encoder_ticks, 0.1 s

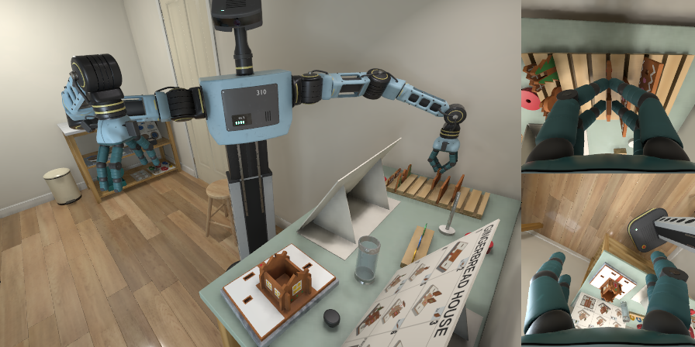R joints 111 81 -87 114 103 -110 -114, 383 -359 363, 0 0 -100, -86 50 0, 112, tips 19 -66 131, 19 66 131, -19 66 131, -19 -66 131. L joints 85 93 -114 53 -71 67 -14, 264 730 103, 0 0 -100, 86 50 0, 0, tips 19 7 131, 19 -6 130, -19 -8 132, -19 11 131. Torso joints 808. Base. Camera 982 -178 606, -87 19 -45, 25 96 -8
3307,2971,1063,3350,3223,794,750,112,19,-66,131,19,66,131,-19,66,131,-19,-66,131,3015,3112,747,2651,1239,2808,1886,0,19,7,131,19,-6,130,-19,-8,132,-19,11,131,808,0,0,2048

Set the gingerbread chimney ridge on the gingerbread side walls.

3307,2972,1063,3350,3223,794,750,112,19,-66,131,19,66,131,-19,66,131,-19,-66,131,3019,3118,756,2659,1226,2818,1898,0,19,6,130,19,-3,129,-19,-2,129,-19,6,129,808,0,0,2048
